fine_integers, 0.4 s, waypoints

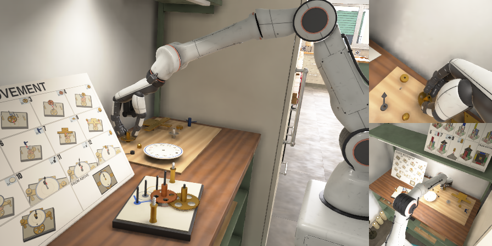R 775 106 49, 0 0 -100, 99 12 0, 21, tips 21 45 177, 34 87 178, 9 88 178, -14 57 94, -30 55 84. Camera 184 930 390, 40 -87 -29, -90 -44 7
77506,10575,4873,-20839,-23506,-84,2133,2124,4516,17700,3370,8744,17811,905,8813,17825,-1373,5677,9379,-3045,5522,8449

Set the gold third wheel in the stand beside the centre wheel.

77490,10562,4920,-20826,-23541,-46,901,2124,5116,17700,3370,8244,17811,905,8213,17825,-1381,5774,9317,-3018,5516,8448
